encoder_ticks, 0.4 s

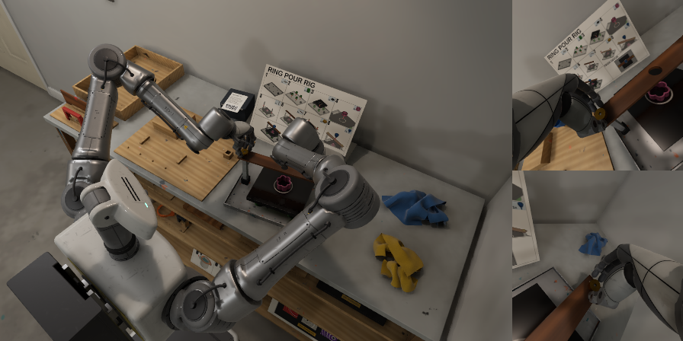R joints 121 50 -116 110 88 -82 133, 665 -194 1043, 0 -1 -100, 55 -83 0, 29, tips 15 28 134, 26 74 135, 7 73 135, -11 43 65. L joints 118 58 -107 132 68 -68 110, 583 96 1043, 0 -1 -100, -99 -11 1, 26, tips 15 -31 134, 25 -74 135, 6 -72 135, -10 -43 65. Torso joints 647. Base. Camera -76 -501 2002, 49 41 -77, 63 -77 0
3425,2619,732,3303,3052,1111,3558,29,15,28,134,26,74,135,7,73,135,-11,43,65,3390,2712,834,3551,2823,1277,3302,26,15,-31,134,25,-74,135,6,-72,135,-10,-43,65,647,0,0,2048

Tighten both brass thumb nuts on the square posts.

3386,2792,733,3412,2828,1418,3096,22,16,32,134,25,69,135,7,70,135,-11,43,71,3447,2537,841,3403,3140,1029,3746,21,15,-33,134,25,-71,135,7,-68,135,-10,-43,72,647,0,0,2048
